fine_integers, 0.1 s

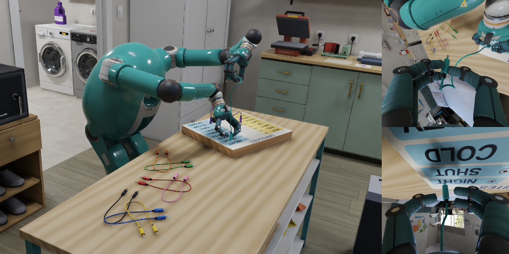R 606 -64 77, 63 -36 -69, 42 90 -8, 29, tips 0 -23 129, 12 22 131, -12 23 130. L 572 -55 331, -8 -73 -68, 32 62 -71, 3, tips 0 12 130, 12 -10 132, -12 -5 130. Base. Camera 1199 -1539 705, -45 82 -35, 87 49 6
60555,-6376,7659,4704,23120,-3108,2878,0,-2334,12923,1152,2219,13082,-1151,2290,13023,57208,-5483,33093,5037,27762,-12374,282,0,1201,12999,1152,-1036,13178,-1151,-546,13025,0,0,0

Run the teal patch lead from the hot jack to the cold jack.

61433,-6719,7558,4695,23134,-3078,2921,0,-2326,12925,1152,2230,13074,-1151,2300,13015,57201,-5478,33101,5038,27760,-12377,0,0,707,12764,1151,-149,12599,-1151,-504,13011,6,1,1
